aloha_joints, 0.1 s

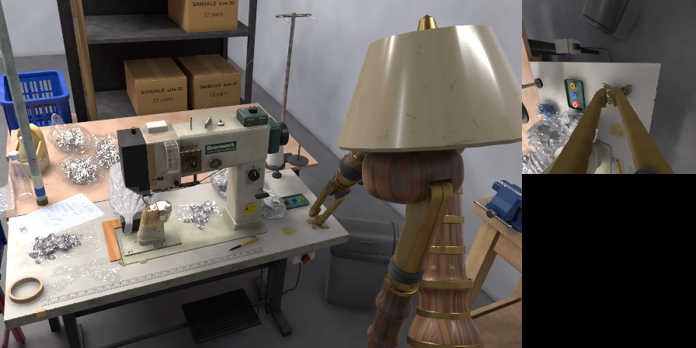R joints -25 34 108 35 20 -149, 829 453 29, 24 33 -91, -54 -73 -41, 13. Camera -536 227 1061, 80 27 -53, 36 -93 7
[-0.444, 0.601, 1.880, 0.607, 0.345, -2.602, 0.09]

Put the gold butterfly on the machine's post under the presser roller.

[-0.445, 0.589, 1.917, 0.611, 0.307, -2.562, 0.10]
